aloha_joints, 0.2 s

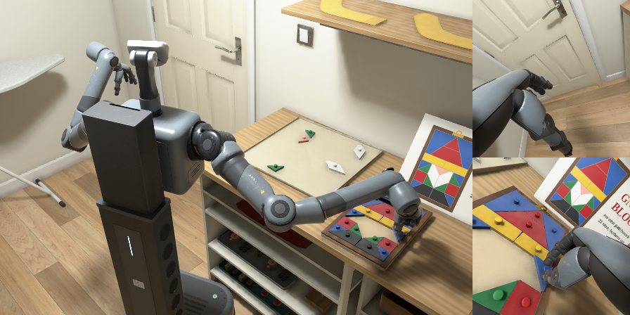R joints -35 58 58 76 80 -74 -32, 203 -797 56, -3 4 -100, 95 -32 -4, 1, tips 16 33 123, 24 57 125, 6 44 70, -13 41 62. L joints 8 49 31 131 58 -108 16, 450 426 228, 0 0 -100, -100 0 0, 96, tips 17 13 122, 29 -106 123, 6 -107 125, -18 -107 121. Torso joints 574. Base. Camera -999 -796 1105, 74 36 -57, 42 -91 -3
[0.135, 0.854, 0.542, 2.283, 1.010, -1.890, 0.278, 1.00, 0.017, 0.013, 0.122, 0.029, -0.106, 0.123, 0.006, -0.107, 0.125, -0.018, -0.107, 0.121, -0.611, 1.004, 1.007, 1.324, 1.399, -1.286, -0.559, 0.01, 0.016, 0.033, 0.123, 0.024, 0.057, 0.125, 0.006, 0.044, 0.070, -0.013, 0.041, 0.062, 0.574, 0.000, 0.000, 0.000]

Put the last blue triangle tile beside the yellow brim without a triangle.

[0.135, 0.854, 0.542, 2.283, 1.010, -1.890, 0.278, 1.00, 0.017, 0.013, 0.122, 0.029, -0.106, 0.123, 0.006, -0.107, 0.125, -0.018, -0.107, 0.121, -0.556, 1.105, 0.946, 1.178, 1.439, -1.375, -0.577, 0.00, 0.017, 0.036, 0.123, 0.024, 0.054, 0.124, 0.006, 0.044, 0.070, -0.013, 0.041, 0.062, 0.574, 0.000, 0.000, 0.000]
